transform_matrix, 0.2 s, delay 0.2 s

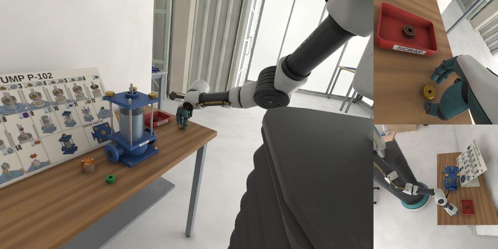R 387 -662 27, 0 1 -100, 54 -84 -1, 41, tips 14 19 124, 23 75 125, 7 75 125, -10 41 66, -21 39 60. Base. Camera 211 210 435, 16 -90 -42, -97 -22 10
matrix: 0.839 0.544 0.000 0.387 0.544 -0.839 0.008 -0.662 0.004 -0.006 -1.000 0.027; gripper: 0.041; thumb: 0.014 0.019 0.124; index: 0.023 0.075 0.125; middle: 0.007 0.075 0.125; ring: -0.010 0.041 0.066; little: -0.021 0.039 0.060
base: 0.000 0.000 0.000

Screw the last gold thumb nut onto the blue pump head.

matrix: 0.837 0.547 0.001 0.387 0.547 -0.837 0.000 -0.662 0.001 0.001 -1.000 0.014; gripper: 0.042; ring: -0.010 0.041 0.065; little: -0.021 0.039 0.059
